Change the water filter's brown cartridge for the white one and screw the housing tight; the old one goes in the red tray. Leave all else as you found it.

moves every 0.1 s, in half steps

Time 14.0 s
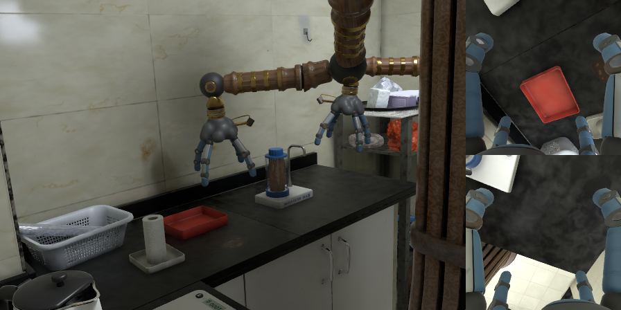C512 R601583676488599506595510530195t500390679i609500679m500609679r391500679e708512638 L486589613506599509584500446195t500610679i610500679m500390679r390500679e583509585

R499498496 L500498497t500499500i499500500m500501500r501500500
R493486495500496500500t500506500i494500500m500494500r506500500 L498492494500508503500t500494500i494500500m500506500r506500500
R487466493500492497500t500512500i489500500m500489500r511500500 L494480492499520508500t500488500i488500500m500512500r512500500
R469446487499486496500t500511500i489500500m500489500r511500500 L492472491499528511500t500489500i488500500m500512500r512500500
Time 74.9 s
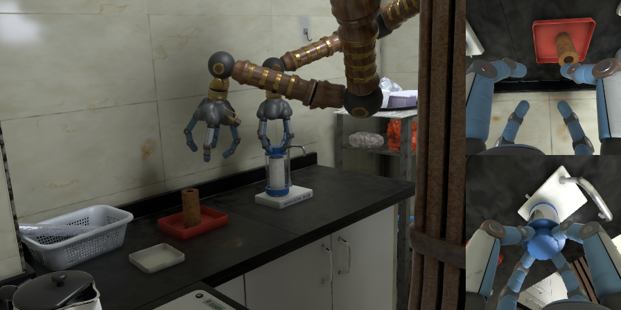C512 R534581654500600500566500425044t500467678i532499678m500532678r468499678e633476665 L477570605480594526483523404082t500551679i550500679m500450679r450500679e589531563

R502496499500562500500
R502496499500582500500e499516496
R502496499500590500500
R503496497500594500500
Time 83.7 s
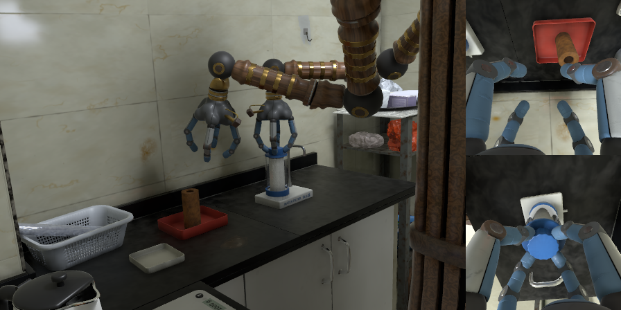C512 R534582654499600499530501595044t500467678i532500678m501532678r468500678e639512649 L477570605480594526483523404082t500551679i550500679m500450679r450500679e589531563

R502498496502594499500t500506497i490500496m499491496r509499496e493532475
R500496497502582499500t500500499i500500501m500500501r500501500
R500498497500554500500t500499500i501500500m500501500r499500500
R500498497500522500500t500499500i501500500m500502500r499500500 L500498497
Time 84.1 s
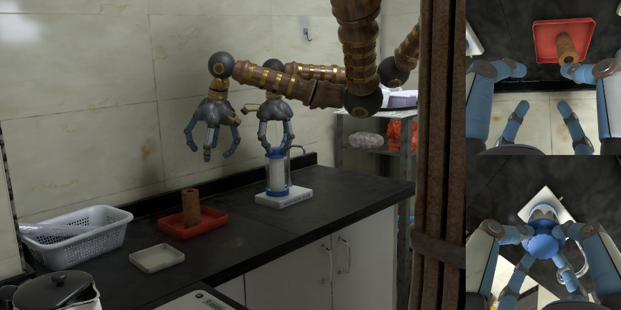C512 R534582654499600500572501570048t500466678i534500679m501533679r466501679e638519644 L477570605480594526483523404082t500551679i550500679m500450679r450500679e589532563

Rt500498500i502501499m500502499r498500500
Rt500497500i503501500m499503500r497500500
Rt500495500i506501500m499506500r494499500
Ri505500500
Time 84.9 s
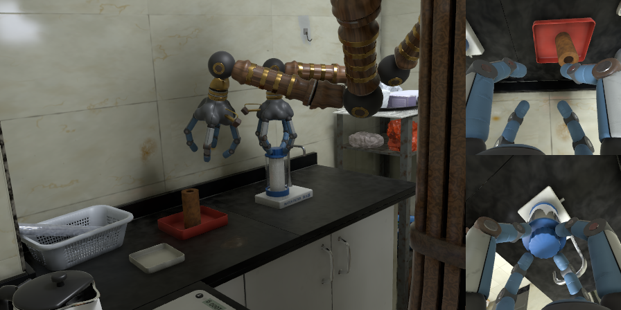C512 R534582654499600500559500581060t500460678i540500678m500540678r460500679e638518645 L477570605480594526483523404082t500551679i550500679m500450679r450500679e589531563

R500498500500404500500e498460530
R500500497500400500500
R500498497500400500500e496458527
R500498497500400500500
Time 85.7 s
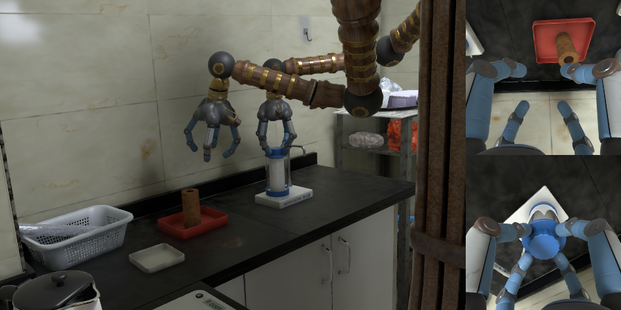C512 R534582654500600500421500561061t500460678i540500678m500540678r460500679e638501656 L477570605480594526483523404082t500551679i550500679m500450679r450500679e589531563

R500498497500404500500
R500498497500404500500e489466514
R500498497500404500500
R500498497500404500500
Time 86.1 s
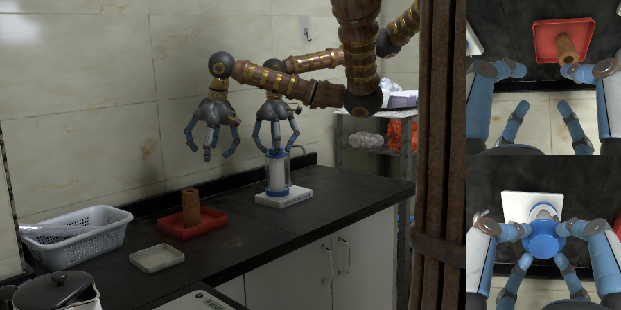C512 R534582654499600500400499492061t500460678i540500678m500540678r460500679e637494659 L477570605480594526483523404082t500551679i550500679m500450679r450500679e589531563

R500498497500404500500e488470510
R500498497500404500500
R500498497500404500500e486470509
R500498497500404500500
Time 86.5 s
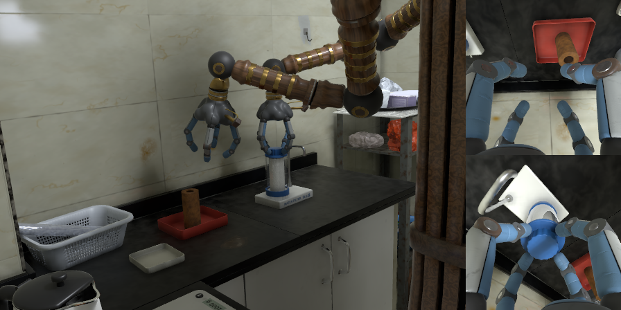C512 R534582654500600499425499434061t500460678i540500678m500540678r460500679e635487662 L477570605480594526483523404082t500551679i550500679m500450679r450500679e589531563

R502498499500404500500
R499498498501404502500e489476506
R500498497501404502500
R500498497502404499500
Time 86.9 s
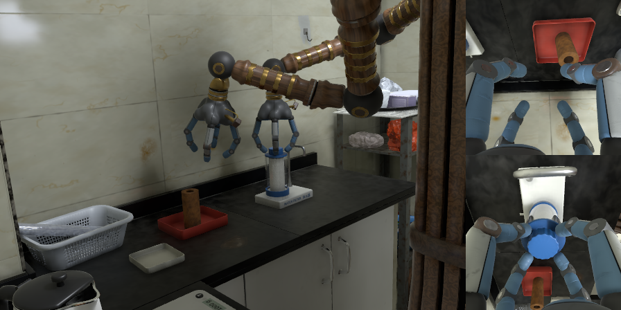C512 R534582654500600500499500400061t500460678i540500678m500540678r460500679e634482663 L477570605480594526483523404082t500551679i550500679m500450679r450500679e589531563

R502500496502404499500e487478503
R500498497500406500500t500501500i499500500m500499500r502500500
R500496500500420500500t500507500i493500500m500494500r507500500
R500498497500438500500t500508500i492500500m500493500r508500500e493490501
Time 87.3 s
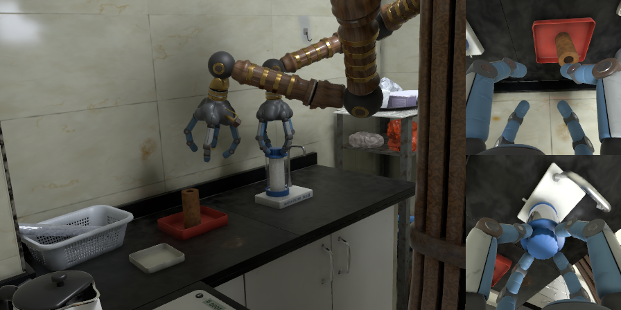C512 R534582654500600500555500417057t500462678i539500679m500539678r462500679e632477664 L477570605480594526483523404082t500551679i550500679m500450679r450500679e589531563

R500498497501464502500t500505498i492500497m500493497r508500497
R500498497500488500500t500511495i482500492m500482492r518500492
R502498496500498500500t500519490i473500486m500473486r528500485
Rt500520490i472500485m500473486r530501484
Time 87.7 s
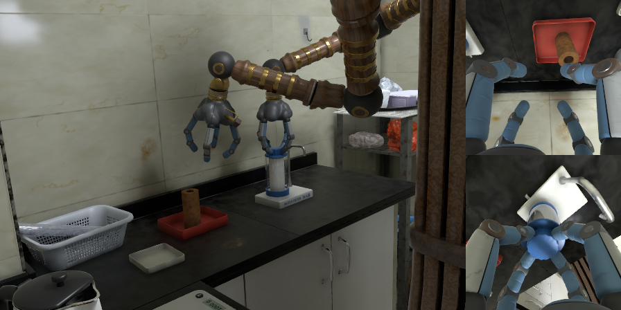C512 R534583654500600500568500427044t500467677i532500677m500531676r468499677e632476664 L477570605480594526483523404082t500551679i550500679m500450679r450500679e589531563

R500496497500504500500
R500496497500522500500
R500496497500546500500e497508497
R500496497500570500500i473500485
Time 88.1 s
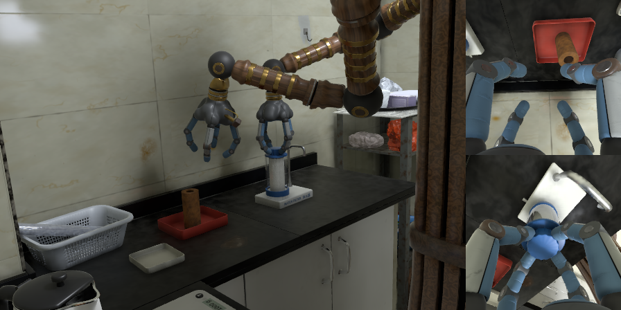C512 R534583654500600500555500416044t500467677i532500677m501531676r468500677e632477664 L477570605480594526483523404082t500551679i550500679m500450679r450500679e589531563

R500498497500588500500
R500498497500596500500e503522495
R502498499500598500500
R502498499500596500500e502524493
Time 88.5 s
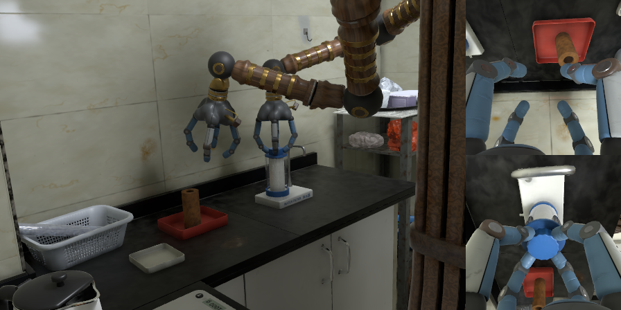C512 R534583654500600500478500402044t500468677i532500677m501531676r468500677e634482663 L477570605480594526483523404082t500551679i550500679m500450679r450500679e589532563

R502498499500596500500
R500498497500598500500e504524492
R503498497498598501500
R503498497500596500500
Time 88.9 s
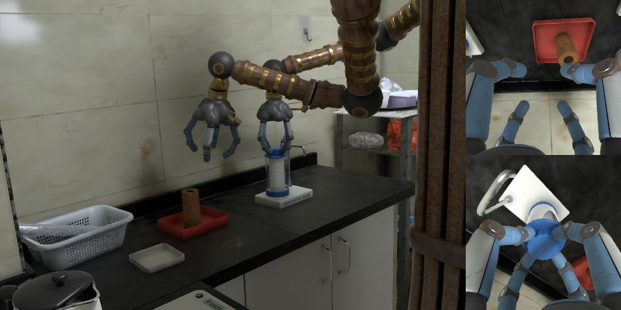C512 R534583654499600500418499443044t500468677i532501677m501532676r468500677e636488662 L477570605480594526483523404082t500551679i550500679m500450679r450500679e589531563

R502498496500596500500e501526489
R500498497500598500500i473498486m499473486r529499484
R502498496500598500500e503530487
R503498497500598500500
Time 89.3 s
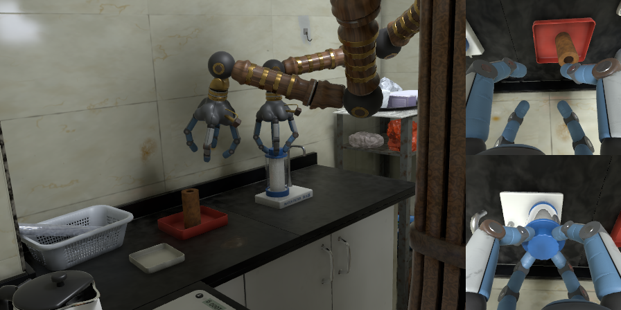C512 R534583654499600500401499513044t500468677i532500677m501532676r468500677e637494659 L477570605480594526483523404082t500551679i550500679m500450679r450500679e589531563

R503498497500596500500e501530486
R503498497500596500500
R502498496500598500500e500534482
R502500496498598501500
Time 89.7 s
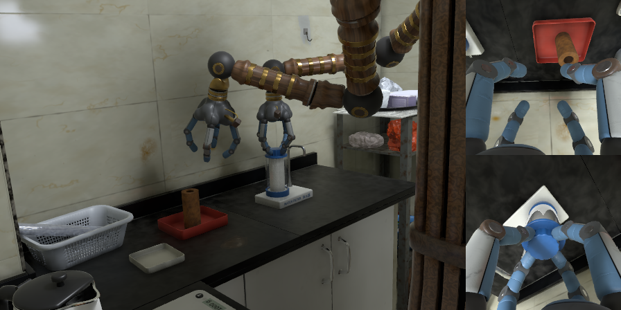C512 R534583654499600500436500577044t500468677i532500677m501532676r468500677e638501656 L477570605480594526483523404082t500551679i550500679m500450679r450500679e589531563

R502500496500598500500e499534480
R502500496500600500500
R502500496500602500500e497536477
R502500496500598500500
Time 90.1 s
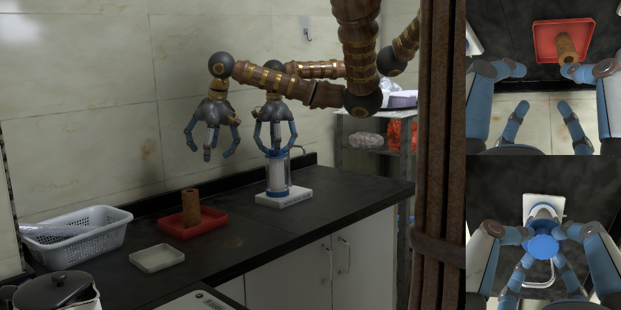C512 R534583654499600500507500600044t500468677i532500677m501531676r468500677e639510651 L477570605480594526483523404082t500551679i550500679m500450679r450500679e589532563

R502500496500580500500i472499485m497474487r528498485
R502500496500562500500e495520484
R502502496500550500500
R502504496500542500500
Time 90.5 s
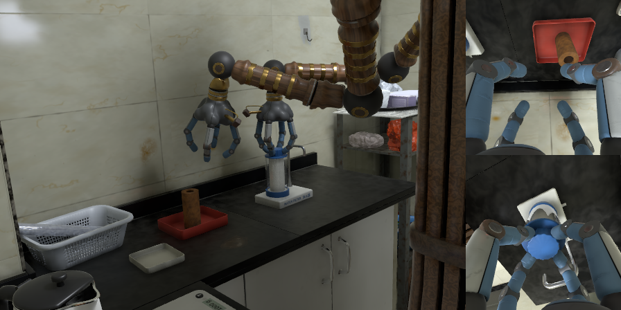C512 R534583654499600500551501586044t500467677i533498677m504531676r469502677e639515647 L477570605480594526483523404082t500551679i550500679m500450679r450500679e589531563

R500504497500538500500
R500506497500536500500i471503485m493475487r527495485
R500506497500532500500i471504485m491475487r527494485e492508491
R500508497500526500500
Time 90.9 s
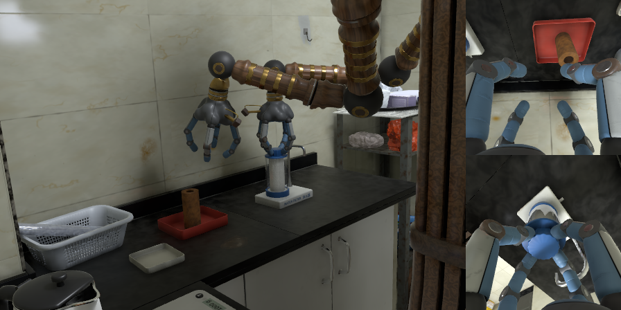C512 R534583654499600500570501572044t500467677i533497677m505531676r469503677e639518644 L477570605480594526483523404082t500551679i550500679m500450679r450500679e589531563

R500508497499516498500i471505485m490475487r526493486
Ri471506484m489475487r526491485
hold
R500506497500504500500i471508484m487475487r526489485
hold
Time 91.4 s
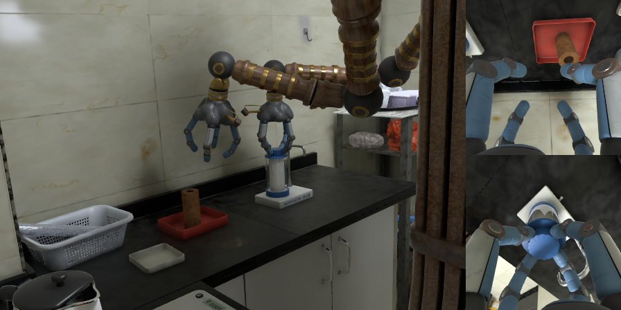C512 R534583654499600500572501570044t500468677i533496677m505531676r469503677e638519644 L477570605480594526483523404082t500551679i550500679m500450679r450500679e589531563

Rt500514493i479504490m492481491r520493490
R500502497500500500500t500504498i494502498m497494498r506498498
R500500497500496500500t500499500i501500500m500501500r499500500
R500500497t500499500r499500500
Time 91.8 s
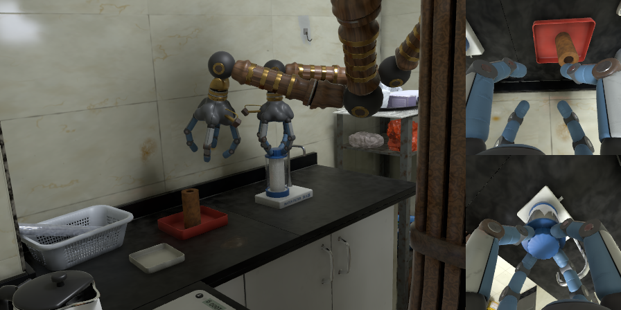C512 R534583654499600500570501571046t500466677i534496677m506532676r468503677e639518644 L477570605480594526483523404082t500551679i550500679m500450679r450500679e589531563

Rt500499500i501500500m500502500r498500500
Rt500498500i502500500m500502500r498500500
R500496497t500493500i507501500m498508501r492499500
R500478497t500485501i515503501m496515502r485498501
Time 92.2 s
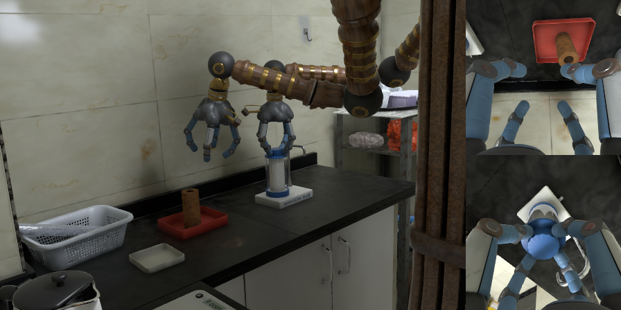C512 R534583654499600500571501571053t500462678i537496677m506535677r465503677e639519644 L477570605480594526483523404082t500551679i550500679m500450679r450500679e589531563

R500458497t500483501i518503501m496519502r481498501
R500442497m497514501r486498501e492476519
R506434498i507501501m498508501e498472523
R529436507504496502500
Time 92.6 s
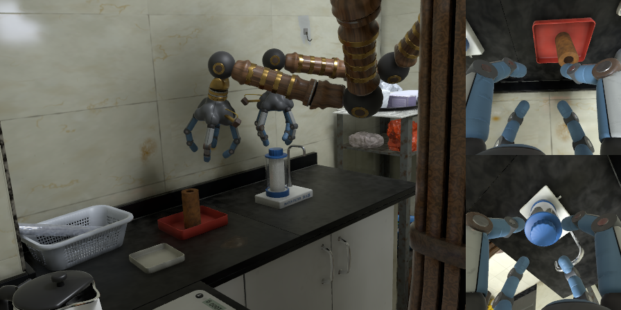C512 R535572654499600500571501571087t500446679i554499679m501553679r447501678e639515647 L477570605480594526483523404082t500551679i550500679m500450679r450500679e589532563

R557448516508492504500i501501500m499502500r498500500
R580466522511488504500e580502510
R593482525512486506500e596506504
R597490527512486506500e603508496
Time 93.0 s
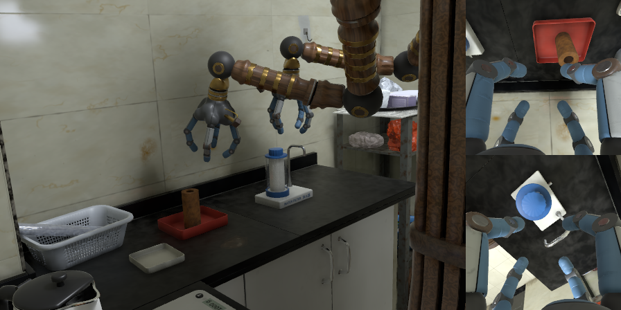C512 R550564659494599508565498576089t500446679i555500679m500555679r445500679e656515649 L477570605480594526483523404082t500551679i550500679m500450679r450500679e589531563

R596492525514488504500e603508491
R594492527514488504500e604504488
R594492527514486504500e604500482
R591490526514486504500e603496478
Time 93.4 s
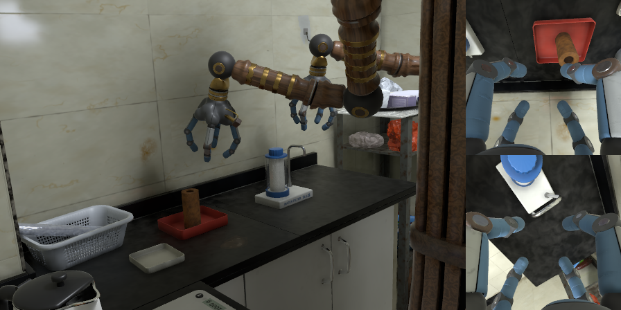C512 R569562666488598517558493581089t500446679i555500679m500555679r445500679e681517646 L477570605480594526483523404082t500551679i550500679m500450679r450500679e588531564

R583490523511488504500e595494474
R565494517508492504500e572494477
R542496510507494502500
R519496505
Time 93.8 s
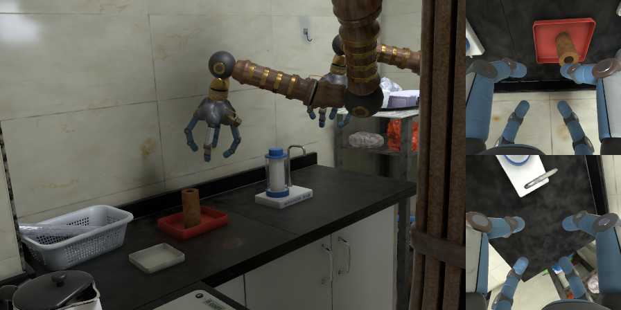C512 R586561671482595524551488585089t500446679i555500679m500555679r445500679e698516640 L477570605480594526483523404082t500551679i550500679m500450679r450500679e588531564

hold
hold
hold
hold
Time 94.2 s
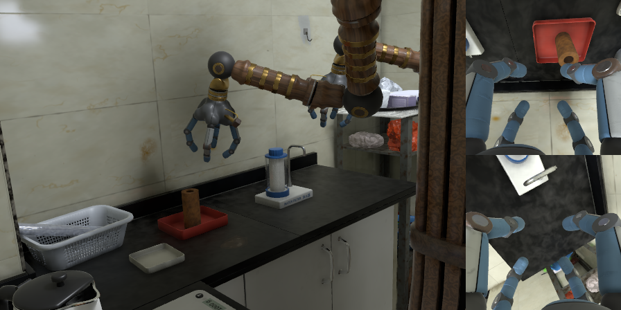C512 R586561672483595524551488585089t500446679i555500679m500555679r445500679e699516640 L477570605480594526483523404082t500551679i550500679m500450679r450500679e588531564

hold
hold
hold
hold
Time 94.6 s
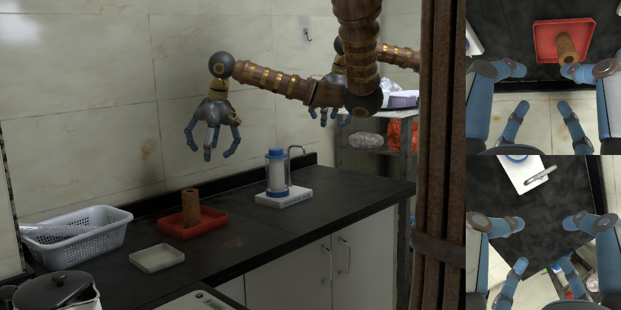C512 R586560671483595524551488585089t500446679i555500679m500555679r445500679e699516640 L477570605480594526483523404082t500551679i550500679m500450679r450500679e588531564

hold
hold
hold
hold
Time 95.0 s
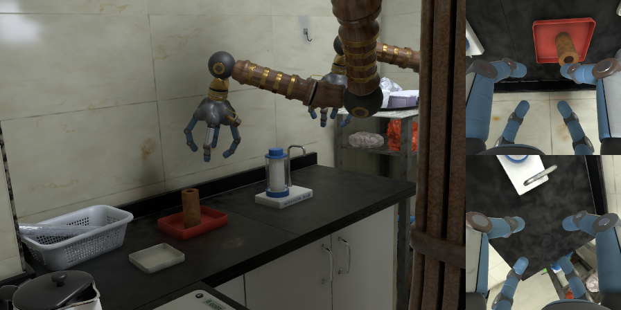C512 R586561671483595524551488585089t500446679i555500679m500555679r445500679e699516640 L477570605480594526483523404082t500551679i550500679m500450679r450500679e588531564

hold
hold
hold
hold
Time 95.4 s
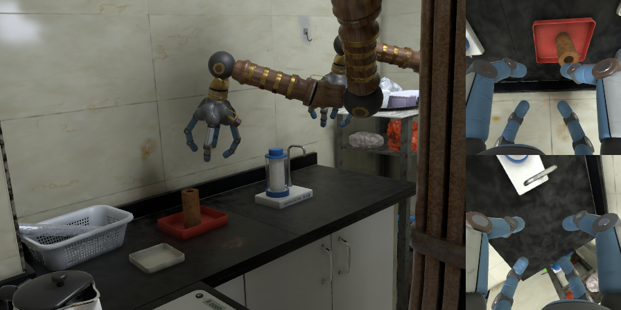C512 R586561671483595524551488585089t500446679i555500679m500555679r445500679e699516640 L477570605480594526483523404082t500551679i550500679m500450679r450500679e588531564

done
